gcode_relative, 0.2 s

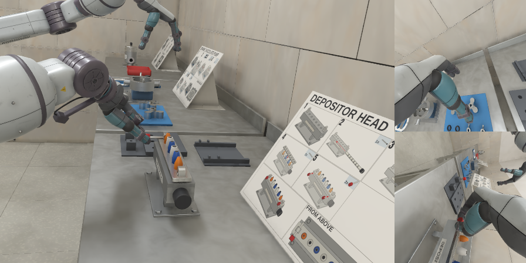R 582 -532 106, 67 -23 -70, 33 94 0, 2, tips 22 43 152, 24 75 154, 9 56 79. L 819 -127 298, 0 0 -100, -100 0 0, 119, tips 21 13 152, 30 -130 154, 6 -130 154. Camera 207 -1337 399, 53 80 -29, 84 -53 9

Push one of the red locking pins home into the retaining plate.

T1 G91 G1 X10.5 Y-3.6 Z0.2 A0.0 B0.0 C0.0 S0.0
T2 G91 G1 X0.0 Y-0.1 Z0.0
